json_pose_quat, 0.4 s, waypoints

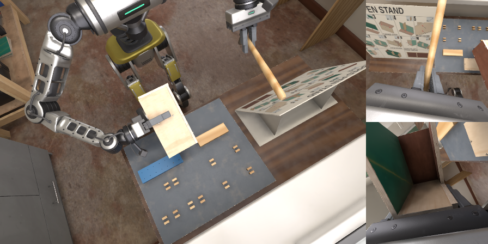R 419 -101 181, 8 100 -6, -37 -2 -93, 87. L 432 227 318, 46 -4 -88, -26 -96 -9, 13. Base. Camera 686 -160 806, -32 15 -94, 56 83 -6
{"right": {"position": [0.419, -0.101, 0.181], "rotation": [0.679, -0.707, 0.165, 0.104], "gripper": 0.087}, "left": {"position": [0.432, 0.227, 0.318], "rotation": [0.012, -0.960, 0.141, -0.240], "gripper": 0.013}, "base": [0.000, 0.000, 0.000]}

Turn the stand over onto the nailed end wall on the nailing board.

{"right": {"position": [0.417, -0.100, 0.170], "rotation": [0.682, -0.726, -0.013, -0.086], "gripper": 0.047}, "left": {"position": [0.431, 0.226, 0.318], "gripper": 0.000}}
